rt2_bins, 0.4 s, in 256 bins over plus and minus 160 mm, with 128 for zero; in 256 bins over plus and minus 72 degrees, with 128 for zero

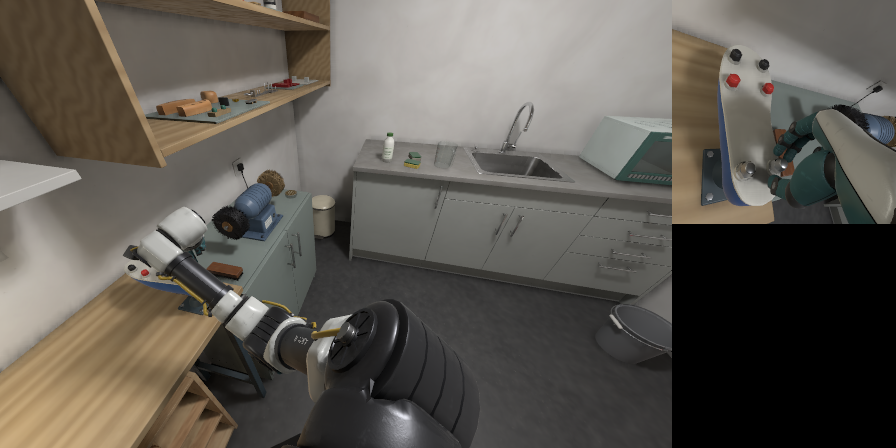R 594 -368 1026, 0 -1 -100, 90 -43 1, 22, tips 15 28 124, 24 65 125, 6 65 125, -10 40 65, -22 39 59. Base. Camera 29 -85 1535, 31 -74 -60, -92 -39 1

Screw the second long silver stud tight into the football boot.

0 128 128 127 128 129 209 196 128 128 128 128 128 128 128 128 128 128 129 129 128 128 128 128 128 128
